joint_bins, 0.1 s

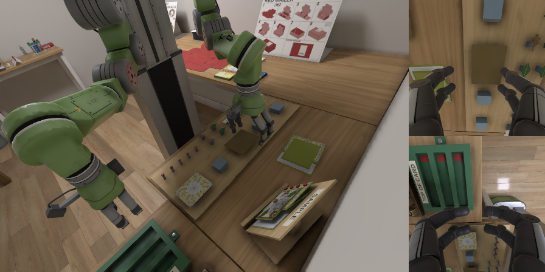R joints 41 -23 96 36 127 141 -95, 388 -455 909, 0 4 -100, -100 -1 0, 22, tips 18 -19 131, 18 19 130, -18 19 131, -18 -19 130. L joints -34 -13 87 29 45 -128 81, 449 -49 875, 1 0 -100, -100 -3 -1, 84, tips 18 50 147, 18 -50 147, -18 -50 146, -18 50 147. Torso joints 684. Base. Camera 731 -429 1312, -60 43 -67, 70 69 -18

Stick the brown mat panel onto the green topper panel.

128 128 128 128 128 129 128 44 128 128 128 128 128 128 128 128 128 128 128 128 125 124 129 134 131 123 134 171 128 128 128 128 128 128 128 128 128 128 128 128 127 128 128 128
